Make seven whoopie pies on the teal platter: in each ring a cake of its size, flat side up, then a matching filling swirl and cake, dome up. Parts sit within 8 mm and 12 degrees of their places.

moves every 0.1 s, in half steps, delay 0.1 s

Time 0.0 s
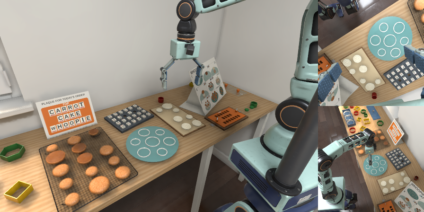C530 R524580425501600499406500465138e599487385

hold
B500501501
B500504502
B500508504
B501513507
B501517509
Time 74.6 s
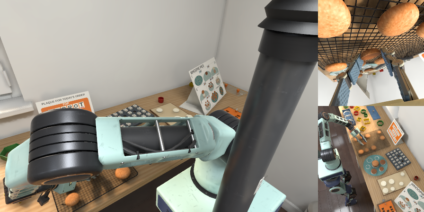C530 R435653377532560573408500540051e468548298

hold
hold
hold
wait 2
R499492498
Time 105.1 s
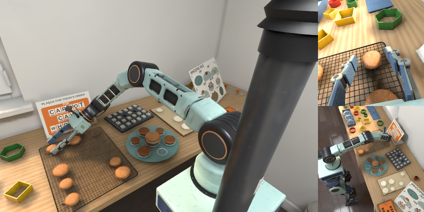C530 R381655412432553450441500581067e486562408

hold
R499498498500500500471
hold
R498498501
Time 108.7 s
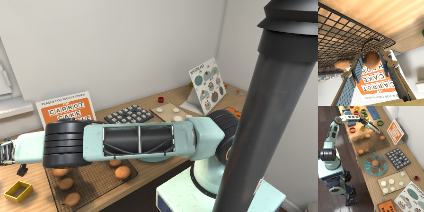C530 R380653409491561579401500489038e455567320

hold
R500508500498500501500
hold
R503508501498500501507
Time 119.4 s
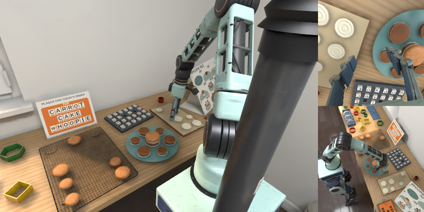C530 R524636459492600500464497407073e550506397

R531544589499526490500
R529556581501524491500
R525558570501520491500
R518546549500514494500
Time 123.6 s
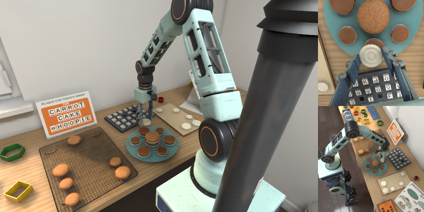C530 R485639447501600500432500427054e522507395

hold
hold
hold
R501512504
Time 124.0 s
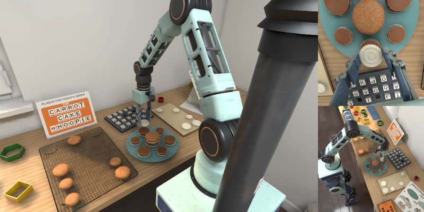C530 R484640446500600500431500427054e520507394

R501526504
R501542504
R501550504
R499538503
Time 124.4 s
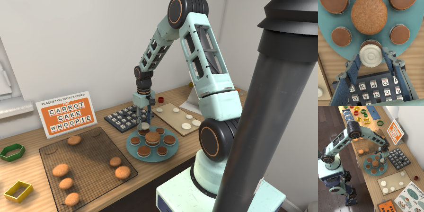C530 R484646446500600499431500427054e519510397

R500518500
R500506500
hold
hold
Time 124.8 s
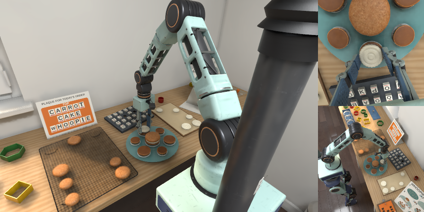C530 R484650447500600499431500427054e518513400

hold
R499500498502500499510
hold
hold
hold
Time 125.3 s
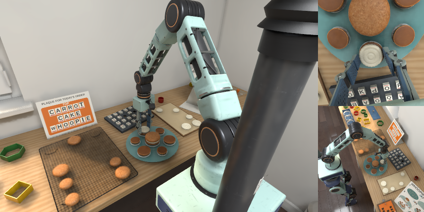C530 R484650446501600500431501427061e517513399

R500498500
R500488500
R500472500
R501450502
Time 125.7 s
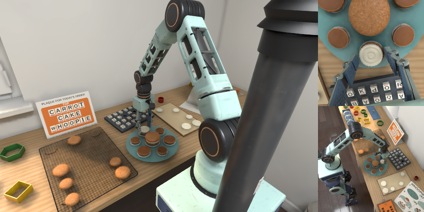C530 R484649447501600500431501427064e518512399

R502436506500504500500
R509438520501510502500
R515450539501518502500
R522466560503526501500
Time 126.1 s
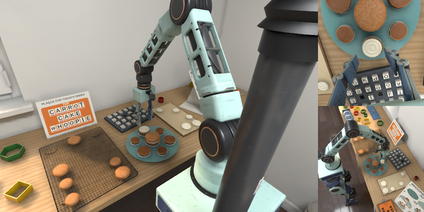C530 R484637449500600501429501430064e521507394

R525478576505532503500e513514521
R529488583505534503500
R532490584505536503497
R529494583507536502500
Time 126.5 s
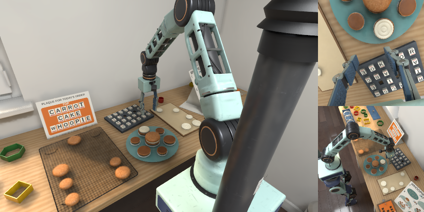C530 R490632464499600504415501447064e524509398

R529498581507536502500
R529508581507534502500
R529520581507534502500
R528536579507534502500
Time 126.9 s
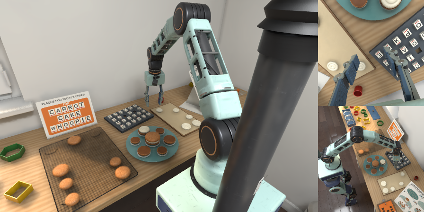C530 R496632482499600508404502472061e523516405

R527550575507532502500
R525562570507530502500
R522564560507526502500
R516552543505518503500
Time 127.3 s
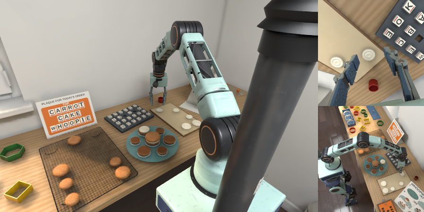C530 R502642498501599512400501496061e522530415

R509536528503512501500
R504518513
hold
hold
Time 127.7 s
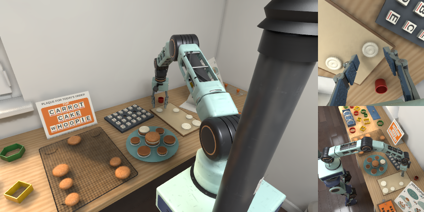C530 R504650505501599513400500506061e522540419

hold
R501508502
R501516502
R500524500
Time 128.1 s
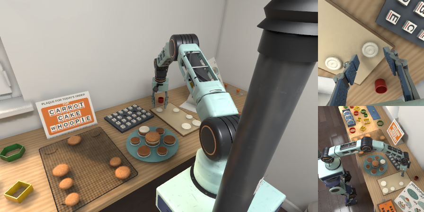C530 R504651505501599513400500506061e522540419

R500524500
R500520500
R501510502
hold
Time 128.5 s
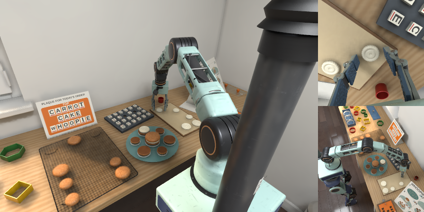C530 R504656505501599513400500506061e521542420

hold
R499500498502500499478
hold
R500500500
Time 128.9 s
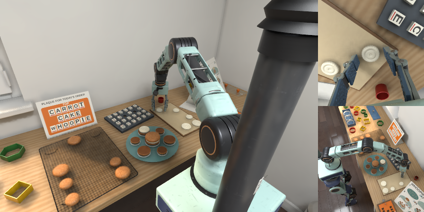C530 R504656505501599514400500506061e521542420

hold
hold
hold
hold
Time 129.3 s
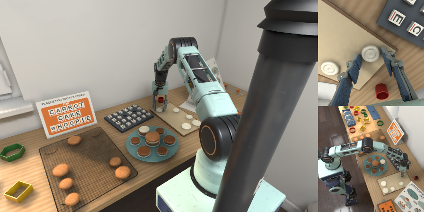C530 R504656505501599514400501506043e521542420

hold
hold
R500500500500500500497
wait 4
R500488500
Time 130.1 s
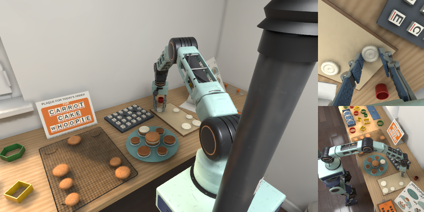C530 R504656505501599514400501506040e521542420

R499474498
R501454489
R501442479498498501500
R500440456500496500500
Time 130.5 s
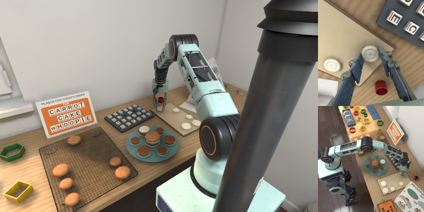C530 R504651504501599514400501506040e521538419

R500450430500494500500
R499456414500492500500
R500464410498492501500
R500478405497492499500
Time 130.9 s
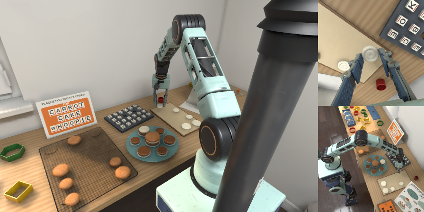C530 R504639491500599515400500502040e523521408

R499490401497492499500
R498500399497492499500
R501508401498490501500
R500514405498490501500
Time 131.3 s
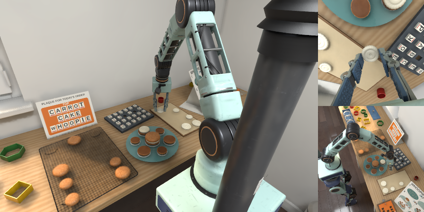C530 R505636470500599515400500496040e524507396

R500516411497492499500
R500514430497494499500
R501508458
R500504481
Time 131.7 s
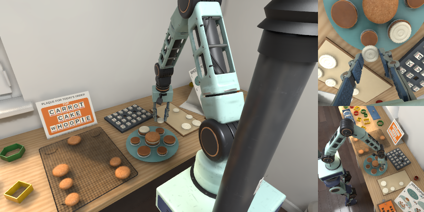C530 R505639451499599515401500489040e525501387

R500502494
hold
R500500500
R500502500
R499512498
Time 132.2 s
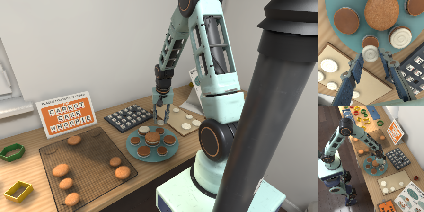C530 R505639449499599514401500489040e525500387

R499526498
R499542498
R500552500
R500540500
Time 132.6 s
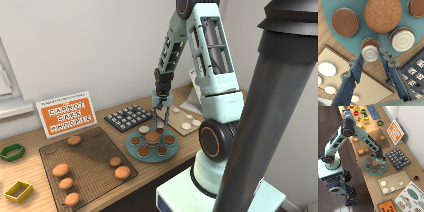C530 R505645448499599514401500489040e523503390

R500520500
hold
hold
hold
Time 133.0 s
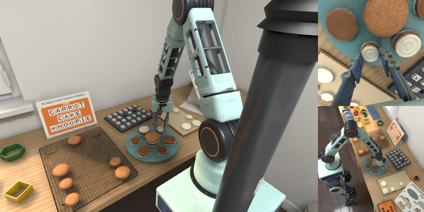C530 R505650448499599514401500489040e522506393

R500500500500498500510
hold
hold
hold
R498494501
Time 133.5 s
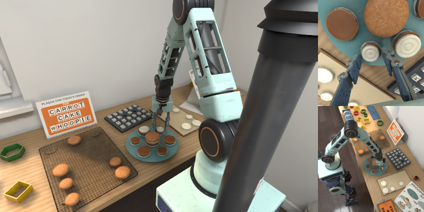C530 R505650448499599514401500488050e522506393

R500482500
R501464504500502500500
R504446507
R513442525500504500500
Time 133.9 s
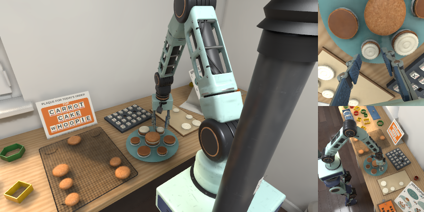C530 R505646448499599514401500489050e523504391

R523454549500508500500
R534468571500512500503
R540480584498514501500
R542486589500516500506
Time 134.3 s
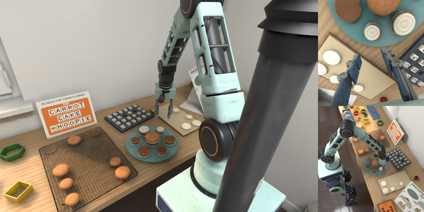C530 R509636458499599514400500494050e527502390

R544492595500516500500e518534549
R544498595502516499503e518542553
R546508594502516499500
R542520589502516499500
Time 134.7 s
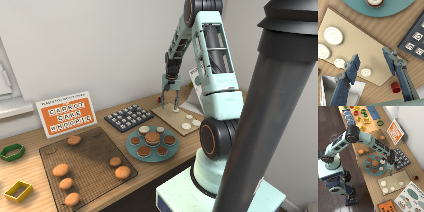C530 R519634478501599513400500507059e530510400

R541534586502516499500
R537548580503514501500
R532558572503512501500
R525554557502510499500
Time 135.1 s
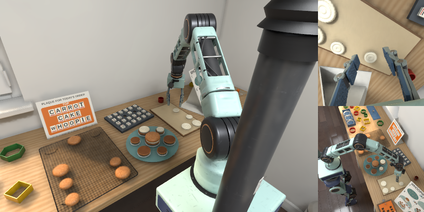C530 R527641497503599513402500518059e532524413

R517538539502506499500
R509522522
hold
hold
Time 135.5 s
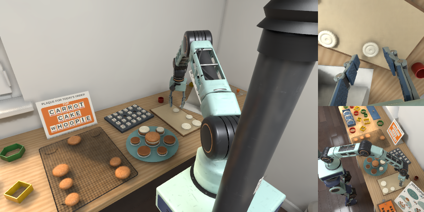C530 R531650506503599512403500523059e534536420

R500498500502502499500
R500500500
hold
R498504501
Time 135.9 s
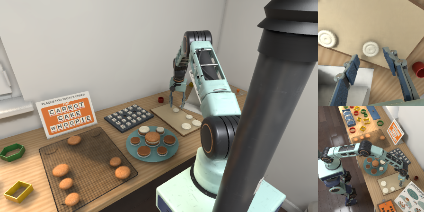C530 R532650506504599513403500524059e534536420

R498510501
R498520501
R500526500
R499524498
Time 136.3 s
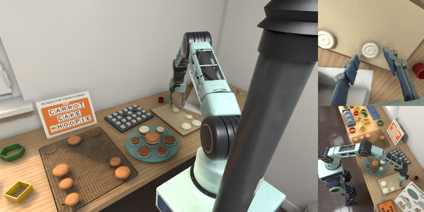C530 R531652506504599514403500524059e533538421

R500514500
R500506500
R500502500
R500500500500500500480
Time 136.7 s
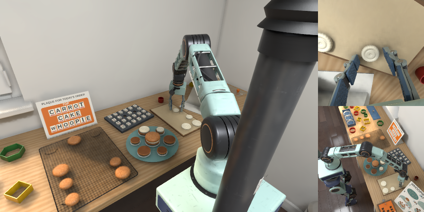C530 R531656506504599514403500524059e533540422

R500500500
hold
hold
hold
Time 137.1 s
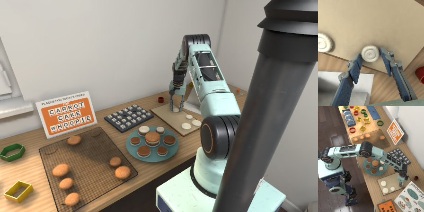C530 R531656506504599514403500524041e533540422

hold
R500500500500500500497
hold
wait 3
R500486500
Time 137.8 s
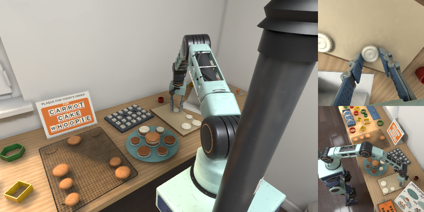C530 R531656506504599514403500524040e533540422

R499472498500498500500
R492454490500496500500
R484444478500492500500
R467446456500484500500
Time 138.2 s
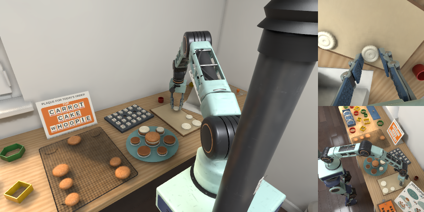C530 R531651505503599514403500522040e533535420

R452456436500476500500
R443466424500470500500
R440470419498468501500
R439474417497468499500
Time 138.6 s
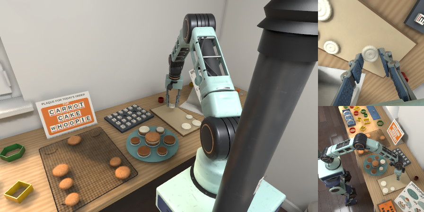C530 R521640493501599515400500506040e531520410

R438478415497468499500
R438484415497468499500
R438490415498468501500
R436496414498468501500
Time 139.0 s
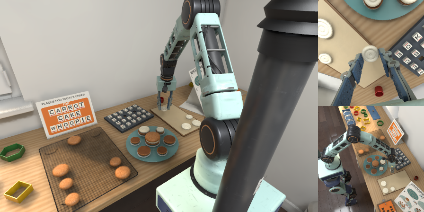C530 R508635474498599514402501482040e529509399

R436500414498466501500
R436504414497466499500
R436508414497468499500
R433512412500468500500
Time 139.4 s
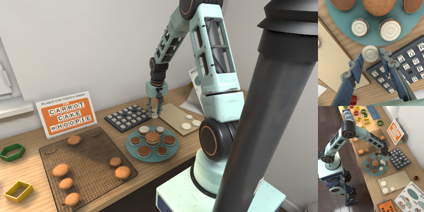C530 R495635456494599513409501458040e526503390

R436514416500466500500
R438514415498468501500
R443514422498470501500
R457512440498476501500
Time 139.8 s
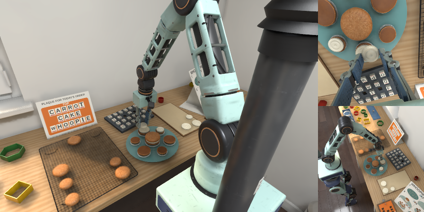C530 R481638437492599511423501437040e521500384

R472508459498484501500
R486504482
hold
hold
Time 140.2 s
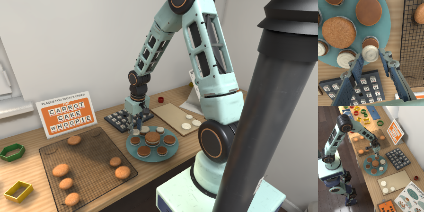C530 R474639427490599510431500427040e519499382

hold
R501512502
R499528503
R499544503
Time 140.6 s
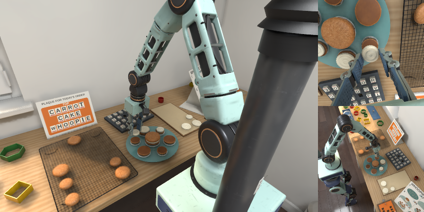C530 R474640427490599510431500428040e518500383

R499550503
R501536502
R500520500
hold
